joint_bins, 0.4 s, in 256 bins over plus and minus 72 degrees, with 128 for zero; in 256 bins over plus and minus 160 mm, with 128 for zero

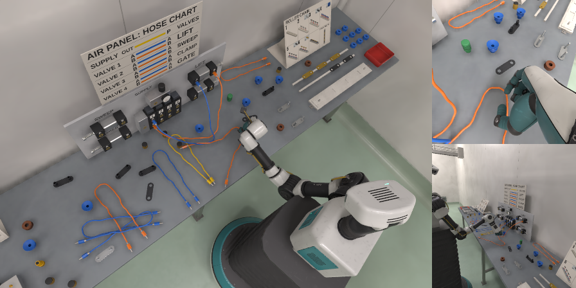R joints 22 -3 92 -27 -92 94, 538 -283 986, 41 21 -89, 2 -97 -22, 11, tips 17 29 107, 17 66 108, 7 43 74, -10 40 66, -21 39 60. Torso joints 462. Base. Camera 263 446 2301, 21 -39 -90, -74 -66 11

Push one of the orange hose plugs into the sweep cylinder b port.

127 138 108 129 150 109 29 128 128 128 128 128 128 128 128 128 128 128 128 128 128 128 128 128 128 128
